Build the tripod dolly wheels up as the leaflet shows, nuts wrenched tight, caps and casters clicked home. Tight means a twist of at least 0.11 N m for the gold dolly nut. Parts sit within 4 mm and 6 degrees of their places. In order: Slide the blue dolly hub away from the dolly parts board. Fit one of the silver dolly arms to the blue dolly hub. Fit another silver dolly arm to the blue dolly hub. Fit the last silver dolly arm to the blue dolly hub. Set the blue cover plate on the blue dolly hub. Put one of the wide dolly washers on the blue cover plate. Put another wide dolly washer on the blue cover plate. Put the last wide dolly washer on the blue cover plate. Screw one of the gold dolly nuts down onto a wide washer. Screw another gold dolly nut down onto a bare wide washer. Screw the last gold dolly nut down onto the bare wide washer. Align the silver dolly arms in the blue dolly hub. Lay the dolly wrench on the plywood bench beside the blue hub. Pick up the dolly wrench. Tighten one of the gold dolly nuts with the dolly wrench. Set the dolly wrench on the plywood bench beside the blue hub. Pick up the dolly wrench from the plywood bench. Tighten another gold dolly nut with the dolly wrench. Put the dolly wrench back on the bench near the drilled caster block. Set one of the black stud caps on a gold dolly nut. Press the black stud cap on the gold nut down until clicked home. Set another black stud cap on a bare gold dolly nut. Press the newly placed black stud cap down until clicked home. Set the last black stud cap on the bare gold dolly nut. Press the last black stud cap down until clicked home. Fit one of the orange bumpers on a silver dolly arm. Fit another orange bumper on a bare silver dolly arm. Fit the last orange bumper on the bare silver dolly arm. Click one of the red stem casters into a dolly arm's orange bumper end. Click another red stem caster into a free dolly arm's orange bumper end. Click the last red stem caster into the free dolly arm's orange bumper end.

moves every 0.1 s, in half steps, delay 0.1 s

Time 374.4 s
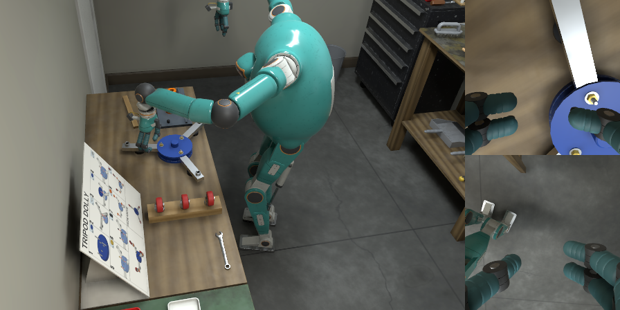C541 R501743756500600500466500594039t500471645i512528646m488528646e555694806 L434774576501600500533499594042t500530629i512471630m488471631e502713546

L418504547499464502500
L421508544497466501500
L436516535497474501500
L462524521500484500500
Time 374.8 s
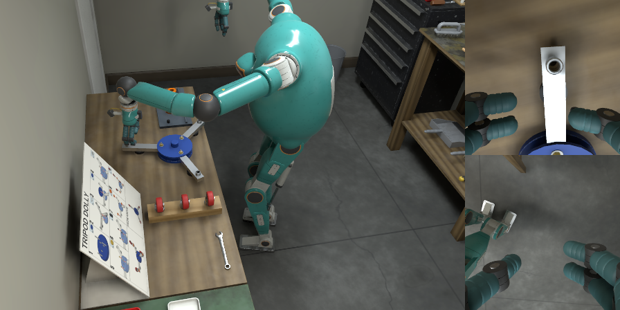C541 R501743756500600500466500594039t500471645i512528646m488528646e555694806 L417775586500600500507500600042t500530629i512471630m488471631e487718562

L484524506
L496512500501498503500
hold
hold
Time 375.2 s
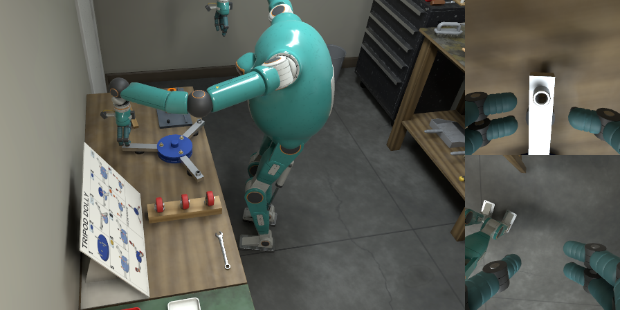C541 R501743756500600500466500594039t500471645i512528646m488528646e555694806 L411779589500600500499500600042t500530629i512471630m488471631e483720568

hold
L498510499t500499500i500501500
L499520497
L499526497
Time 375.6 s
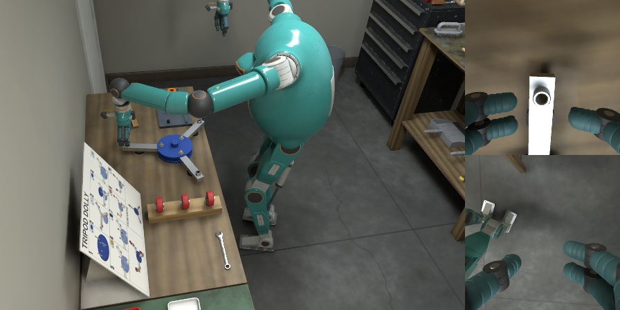C541 R501743756500600500466500594039t500471645i512528646m488528646e555694806 L411780588500600500499500600042t500530629i512471630m488471631e483720568

L496524498
L498524499
L500524500
L500524500
